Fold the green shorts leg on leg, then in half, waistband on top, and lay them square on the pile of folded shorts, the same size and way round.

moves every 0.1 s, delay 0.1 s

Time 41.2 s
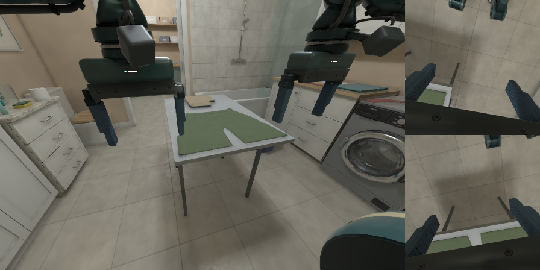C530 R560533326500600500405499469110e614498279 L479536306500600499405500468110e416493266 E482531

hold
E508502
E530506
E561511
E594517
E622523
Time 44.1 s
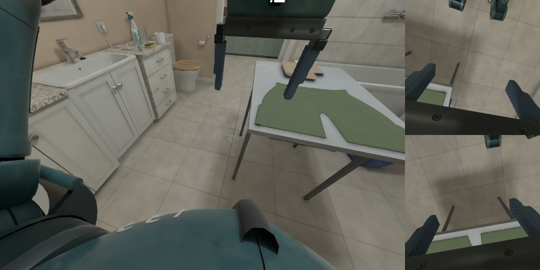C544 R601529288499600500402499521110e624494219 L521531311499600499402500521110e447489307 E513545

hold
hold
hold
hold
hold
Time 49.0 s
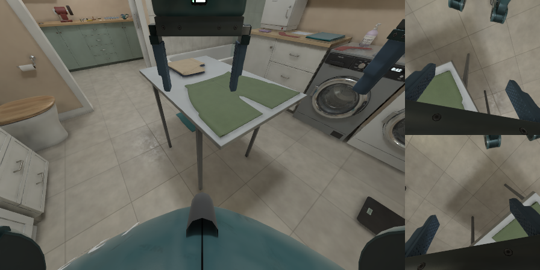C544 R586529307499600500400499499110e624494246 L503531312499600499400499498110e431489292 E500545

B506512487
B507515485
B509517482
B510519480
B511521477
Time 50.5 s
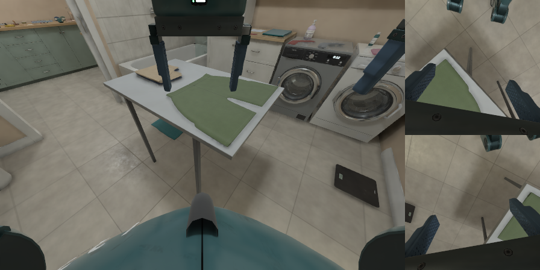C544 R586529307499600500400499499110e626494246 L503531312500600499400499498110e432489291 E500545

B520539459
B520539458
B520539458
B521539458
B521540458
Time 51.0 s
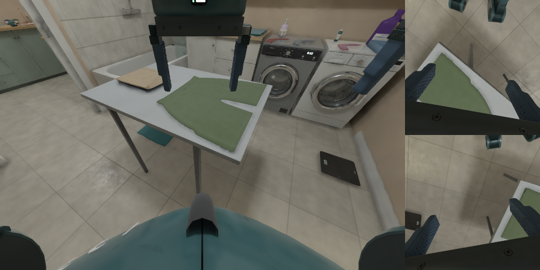C544 R586529307499600500400499499110e626494246 L503531312499600499400499498110e432489291 E500545

B521540458
B520539458
B520538458
B520538459
B520538460
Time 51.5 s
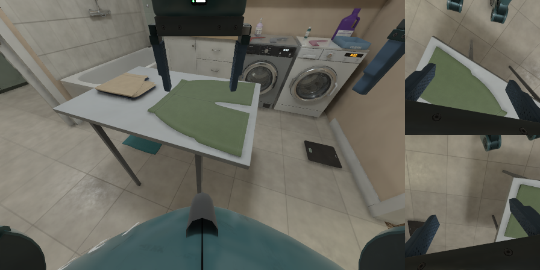C544 R586529307499600500400499499110e626494246 L503531312499600499400499498110e432489291 E500545

B519537462
B518535463
B517533464
B517532465
B516531467
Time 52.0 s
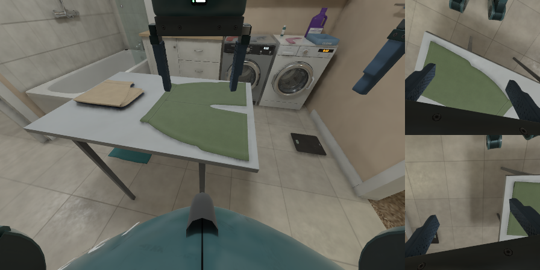C544 R586529307499600500400499499110e625494246 L503531312500600499400500498110e432489291 E500545

B515529469
B513527471
B512526473
B512524475
B511521478
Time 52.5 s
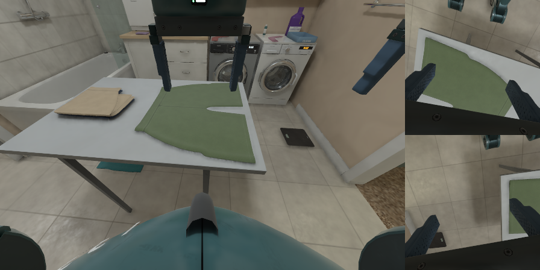C544 R586529307499600500400499499110e625494246 L503531312500600499400500498110e432489292 E500545

B509518481
B508516483
B507514485
B506511488
B504508491
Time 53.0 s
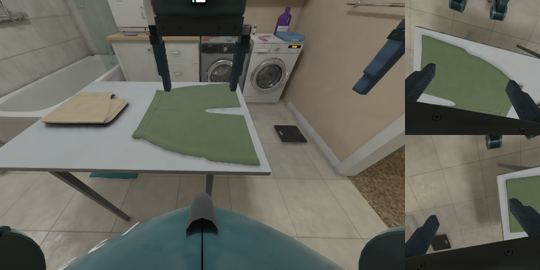C544 R586529307500600500400500499110e625494246 L503531312500600499400500498110e432489292 E500545

B502506494
B501504497
hold
hold
hold
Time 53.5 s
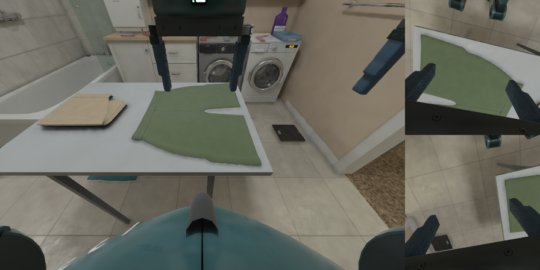C544 R586529307500600500400500499110e624494245 L503531312500600499400500498110e431489293 E500545

hold
hold
L491507506500493500496
L482514511500487500492
L477517514500484500500
L478517514500484500495
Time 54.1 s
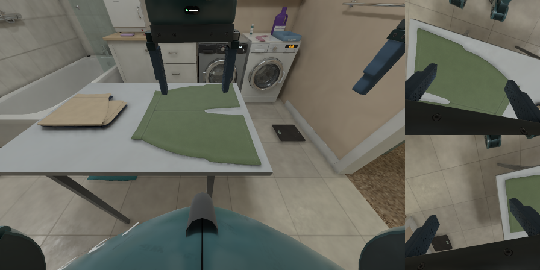C544 R586529307499600500400499499110e624494246 L499534314500600499401499489102e428490293 E500545

L479517514500484500500
L478517514500484500496
L478517514500484500500e484505496
L478516514500484500496
L479516513500484500500
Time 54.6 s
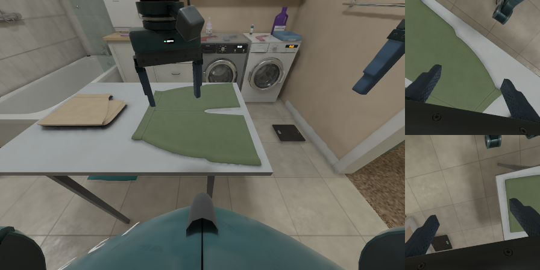C544 R586528307499600500400499499110e624494245 L487543322500600499408499460093e418494292 E500545

L478517513500484500496
L478517514501484500500
L478516514501484500495
L479516514500484500500
L479517514500484500496
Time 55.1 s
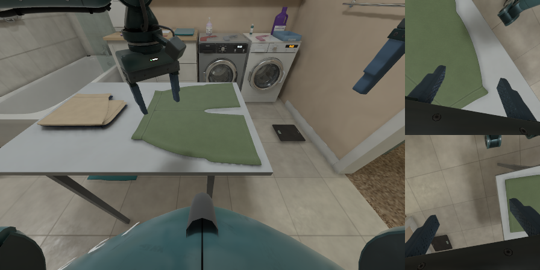C544 R586528307499600500400499499110e624494246 L475552329500600500425500434080e410498290 E500545

L478517514500484500500e490505497
L478517513500484500496
L478516514500484500500
L478517514500484500496
L478517514500484500500
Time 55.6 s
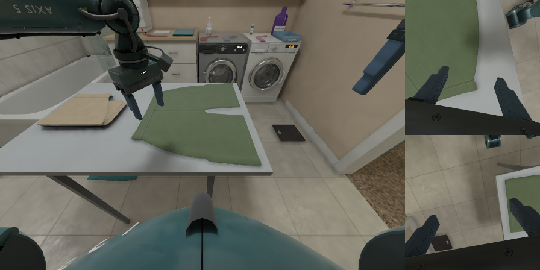C544 R586529307499600500400499499110e624494246 L463561336500600499448500415072e405502289 E500545

L479516514500484500495
L479516514500484500500
L478517514501484500496
L478517513501484500500
L478516513500484501496e496506500
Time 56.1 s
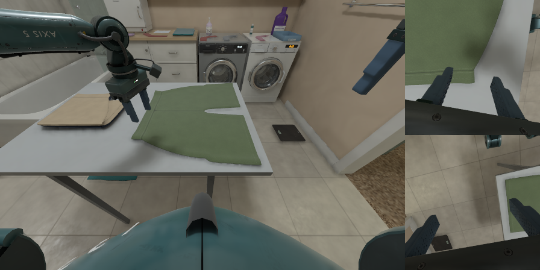C544 R586529307499600500400499499110e624494245 L452571344501600500475500403059e400507289 E500545

L478517514500484500500e498505501
L480515513500486500500
L488510508500491500500
hold
L500500500
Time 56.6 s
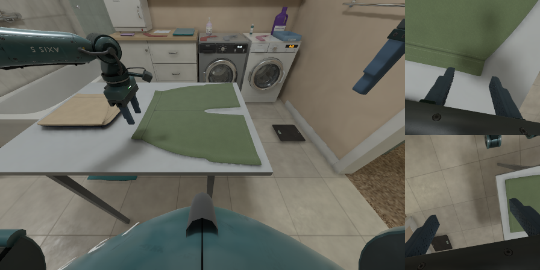C544 R586528307499600500400499499110e624494245 L441578350500600499501499400055e399510289 E500545

hold
hold
R501500500500501500500
R503501500500503501500
R507502499501505501500
R510504498501508502500e506507492
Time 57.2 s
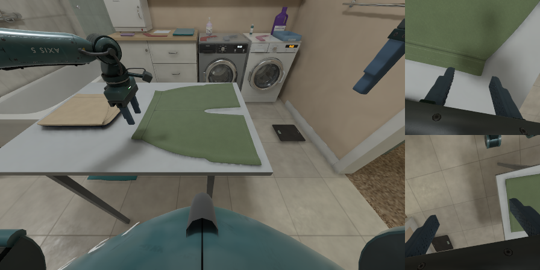C544 R587529307499600500400499501110e624494245 L441578350500600500501500400055e399510289 E500545

R513505498501511503500e507508490
R515507498501514504500e509512488
R517509497501517505500e510516487
R518511496501518506500e511519487
R518514497500519507500e512522487
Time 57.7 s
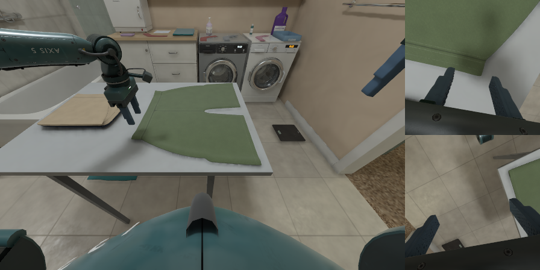C544 R594532306493600503403492523110e629500240 L441579350500600500501500400055e398511289 E500545

R517518498499521508500e512524489
R514521499499522509500e512528491
R511523500498521509500e512532493
R507526502497520510500e510532497
R502528504495520510500e509533501
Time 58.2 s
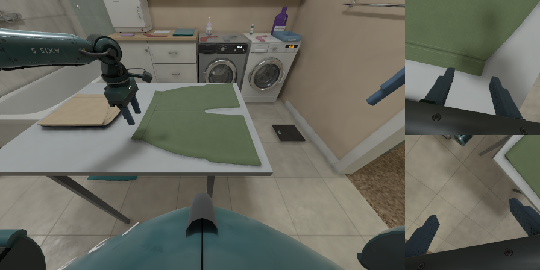C544 R602542305479598506421479558110e635515235 L441579350500600500501500400055e398511289 E500545

R495529507494519510500e508534507
R489529510493518510500e507535512
R483528512492516509500e505534517
R476527513492514508500
R471525514491513506500e500528526 Le500501500
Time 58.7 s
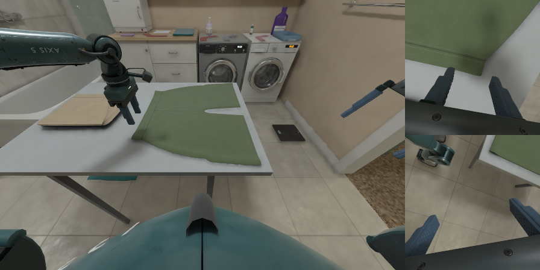C544 R598557310463593505450476583110e639533239 L441578350500600500501500400055e398510289 E500545

R466521515491511505500e498525531
R460519517491510503500e495520538
R459517515491508500500e492514539
R461512512492507497500e491505537
R461510510493507496500e489500536
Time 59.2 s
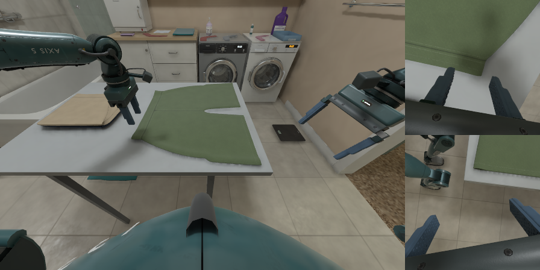C544 R580569317458591497469488594110e637545256 L441579350500600500501500400055e398511289 E500545

R463509509494506494500e488495535
R466507507496506492500e486490534
R470505505497506491500e486486531
R474505503498506490500e486484528
R479505503499506489500e485482524 Le501498501
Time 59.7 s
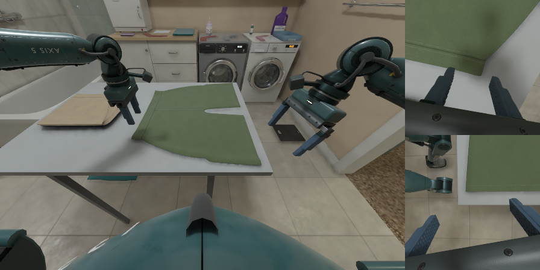C544 R561573321469595492479501598110e630541275 L441578350500600500501500400055e398511289 E500545

R483504503501506489500e485479521
R486503503502506490500e486479517
R489502502502506491500e487480514
R493502502502505491500e488483512
R496501502502505492500e489486510
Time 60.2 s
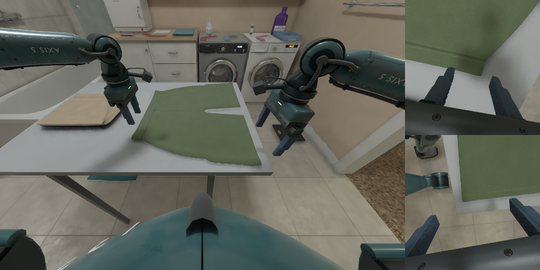C544 R552575323488599496491503600110e622530286 L441578350500600500501500400055e399510289 E500545

R497501502502504493500e492488507
R498501501502503495500
R499500501502502497500e494491503
R500500501501501498500
R500500500500501499500
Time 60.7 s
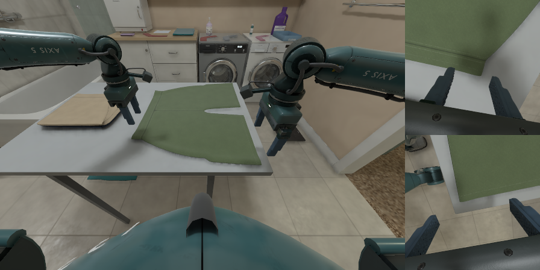C544 R550576324499600500498500600110e617524290 L441578350500600500501500400055e399510289 E500545

hold
hold
R499507500500500500485 L499506500
R497514500500501500471 L498512501
R496517499500502500500 L498515501
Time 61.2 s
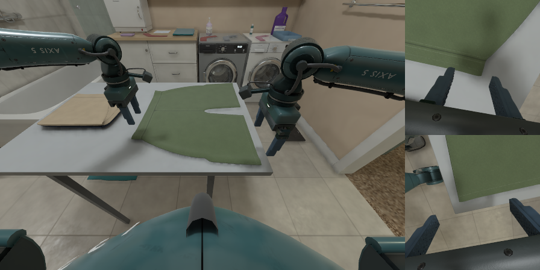C544 R550577324500600500499500600109e617524290 L441579350500600500501500400055e398511289 E500545

R496516499500502500466 L498514501500500500497
R496516499 L498515500
R496517500500502501469 L498515500
R497517499 L498515500
R497515499500501500500 L498514500
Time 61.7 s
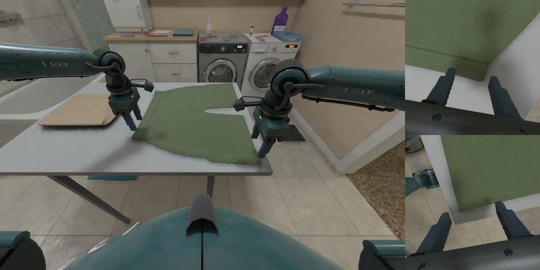C544 R548586323500600500502500600064e616528292 L440587350500600500501500400052e398514290 E500545

R498512500500501500500 L499511500
R499509500 L499508500
R500508500 L500506500
R500508500 L500506500
R500508500 L500506500
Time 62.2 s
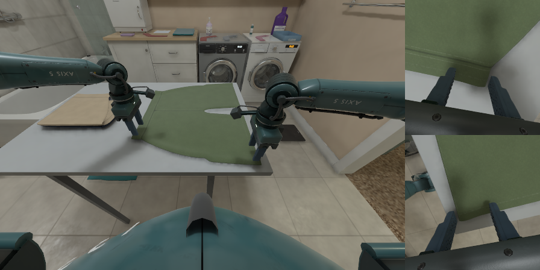C544 R547592323500600500504500600051e616530293 L440593350500600499501499400052e398517291 E500545

R500507500 L500506500
R500504500 L500504500
hold
hold
R500501500 L500501500
R500503500 L500503500
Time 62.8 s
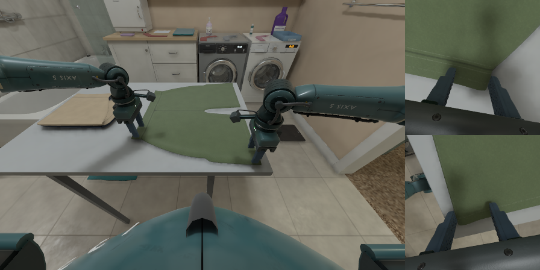C544 R547595323500600500504500600051e615532293 L440595350500600500501500400052e398518292 E500545

R500504500 L500504500
R500504500 L500504500
R500504500 L500504500
R500504500e500498500 L500504500
R500503500 L500504500e498505500
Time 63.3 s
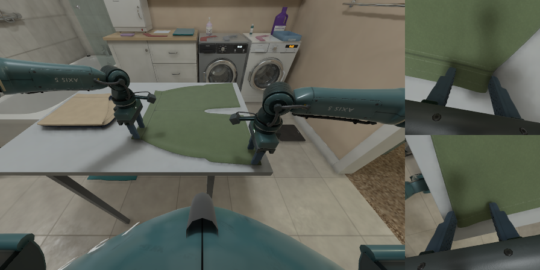C544 R547597323500600500504500600051e615533293 L440597350500600499501499400052e398519292 E500545

R500503500 L500503500e497508500
L500502500
hold
hold
R500501500 L500501500
R500502500 L500502500
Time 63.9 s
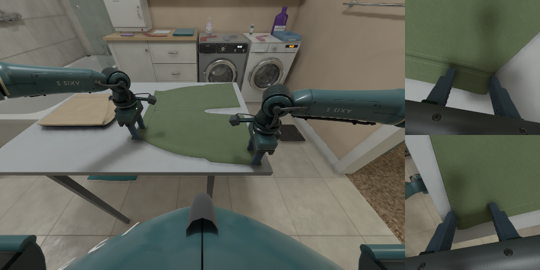C544 R547598323500600500504500600051e615532293 L440598350500600500501500400052e397521292 E500545

R500503500 L499503500
R500503500 L499503500
R500503500 L499503500
R500503500 L500503500
hold
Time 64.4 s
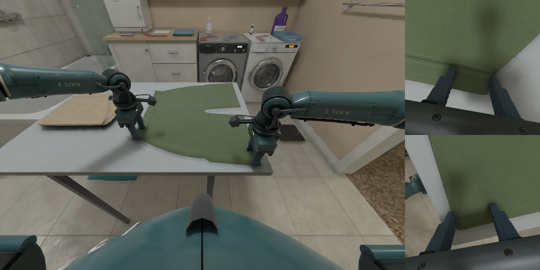C544 R547600323500600500504500600051e615533294 L439599350500600500501500400052e397521292 E500545

hold
R500501500500500500495 L499502500500500500495
R500501500500500500490 L499502500500500500490
hold
R500502500
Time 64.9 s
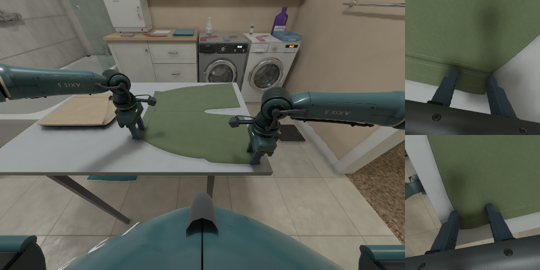C544 R547600323500600500504500600042e615533294 L439600350500600500501500400042e397521292 E500545

hold
hold
R500501500499500500495 L500502500500500500495
hold
R500502500500500500500 L500502499499500500497
hold
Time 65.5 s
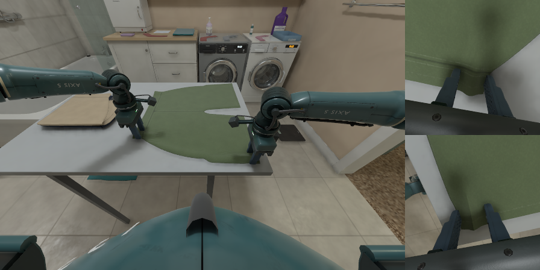C544 R547600323500600500504500600037e615533294 L439600350500600501501501400035e397521292 E500545

R500501500500500500495 L500502500499500500497
hold
R501502500499500500497 L500502499500500501497
R501502500499500500490
R500501499500500500497 L499502499500500500497
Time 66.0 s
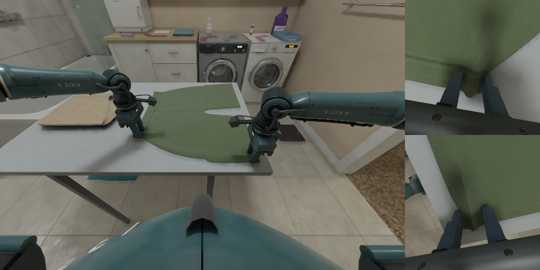C544 R547600323499600500504500600026e615533294 L439600350500600501501501400030e397521292 E500545

hold
hold
L500502500
R501501500499500500495 L500502500499500500494
hold
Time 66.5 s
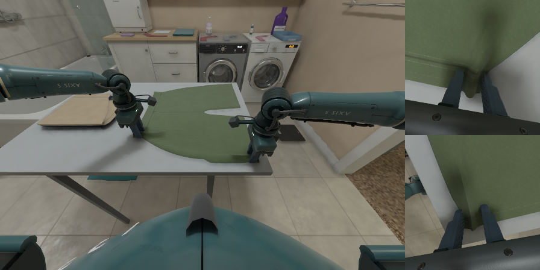C544 R547600323499600500503500600027e615533294 L439600350500600501501501400024e397521292 E500545

hold
hold
R500502500500500499495 L499502499500500501495
hold
hold
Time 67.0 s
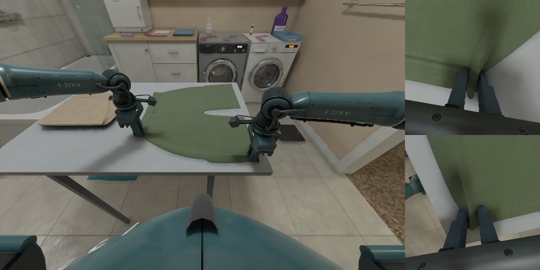C544 R547600323500600500503500600018e615533294 L439600350500600501501501400017e397521292 E500545

hold
R500501500500500500494 L500502499499500500495
hold
L500502500499500500497
hold
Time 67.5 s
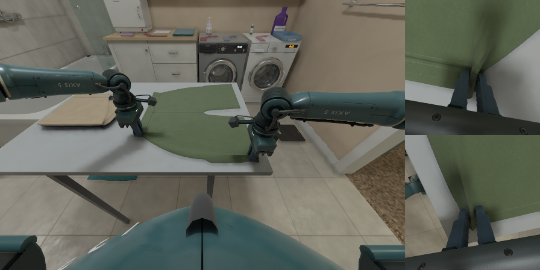C544 R547600323500600501503499600013e615533294 L439599350500600500501500400011e397521292 E500545

R500502500499500500495 L500503500500500500497
hold
hold
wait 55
R501495501 L500499499
R501488501 L500495498
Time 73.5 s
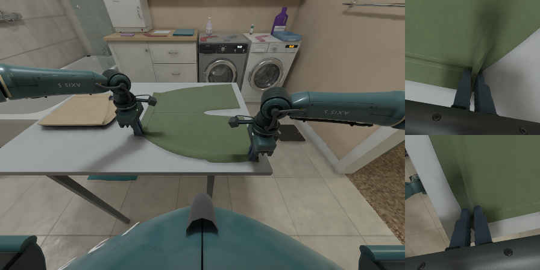C544 R547600323500600500503500600007e615533294 L439600350500600501501501400007e397521292 E500545

R500485501 L500493498
R500485500 L500493497
R500486500 L500493496
R500487499 L500493496
R500487498 L500494495
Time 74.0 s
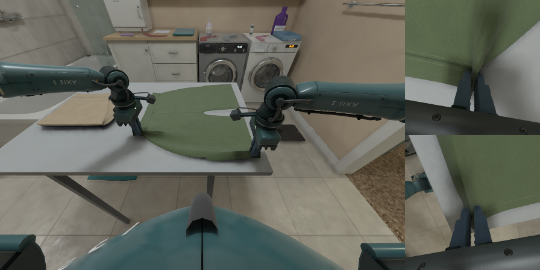C544 R547593323500600500503500600007e615530293 L440596349500600500501500400007e396520291 E500545

R500487497500499500500 L500495493
R500487496 L499494492
R500487496 L500494491
R500488495 L500494491
R500489494 L500495490
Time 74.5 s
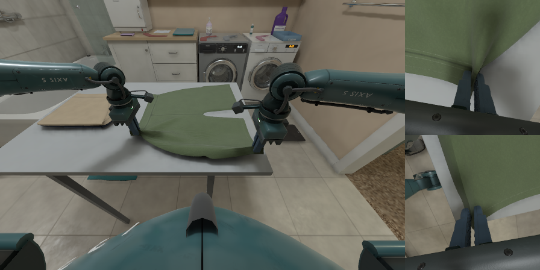C544 R547586322499600500503500600007e616528292 L440593345500600500501500400007e394519288 E500545

R500488493 L500495489
R500488493e500490497 L501495488
R501488492500499499500e501492497 L500494488
R501488492e502495497 L500494487
R500489492e503494496 L500495487
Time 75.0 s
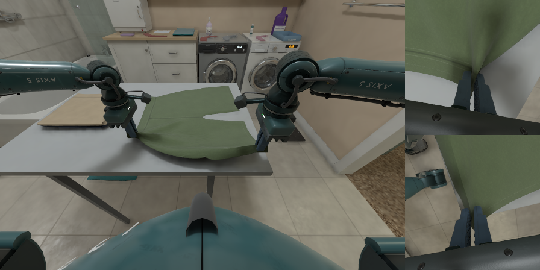C544 R547579318500600500502500600007e617524290 L440590339500600500501500400007e391517285 E500545

R500489491e502494496 L500495486
R500489490 L500495486
R500489490 L501495486
R501489490 L500495485
R501490489 L500495485e495496491
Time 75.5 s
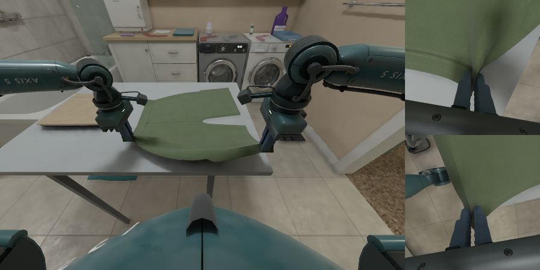C544 R547573313500600500502500600007e618521288 L440587332500600500501500400007e387517280 E500545

R500490489 L500495485
R500490489500499500500 L501496485
R500490489 L500496484
R501490489 L500495484
R501491489 L501495485
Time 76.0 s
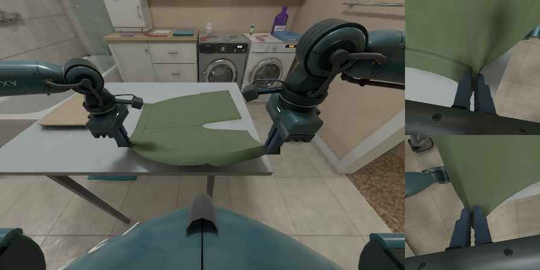C544 R547568308500600500501500600007e619519286 L440585324500600500501500400007e384516275 E500545

R500492490 L501496486
R500495494 L500498491
hold
hold
hold
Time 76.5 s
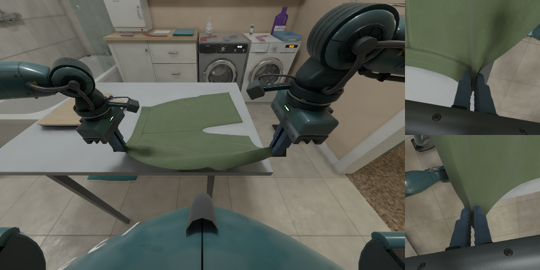C544 R547564304500600500501500600007e619518285 L441583318500600500501500400007e382516272 E500545

hold
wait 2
R500497497 L500499498
R500494495 L500498495
R500493494 L500498494
R500493494 L500498494
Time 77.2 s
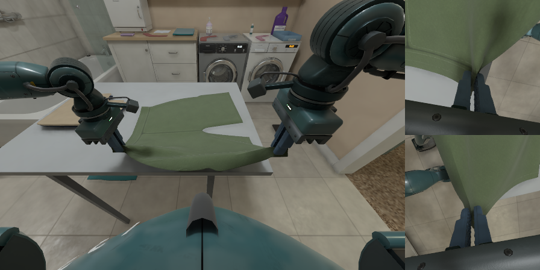C544 R547563302500600500501500600007e619517285 L441583317500600500501500400007e382516271 E500545

R500493494 L500499494
R500493494500499500500 L501498493
R500493494 L500498494
R500494494 L500498494
R500494494 L500498494
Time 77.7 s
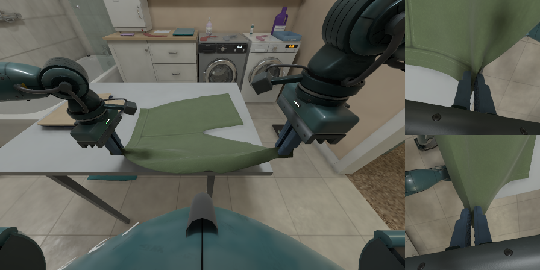C544 R547559299500600500500500600007e620516284 L441582314500600500501500400007e381517269 E500545

R500493494 L501498494
R500493494 L501498494
R500494494 L500498494
R500494494 L500498494
R500493494 L500499494
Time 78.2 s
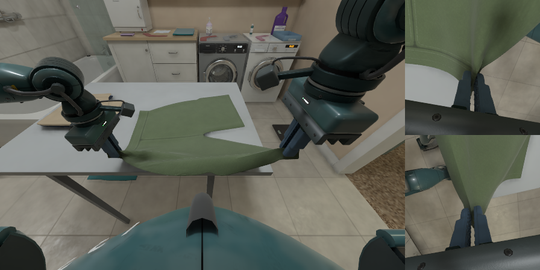C544 R547556296499600500500500600007e620514283 L441581310500600500501500400007e380517268 E500545

R500493494 L500499494e499496496
R500493494500499499500 L500498494e500497497
R500493494 L501498494
R499494494 L500499494
R499494495 L500498494
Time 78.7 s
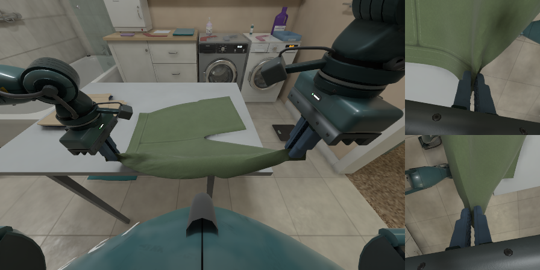C544 R547552293500600500499500600007e619512282 L442580307500600500501500400007e379517266 E500545

R500493494 L500498494
R500493494 L500498494
R500493494e501493495 L500498494
R500493494 L501498494
R500494495 L501498495
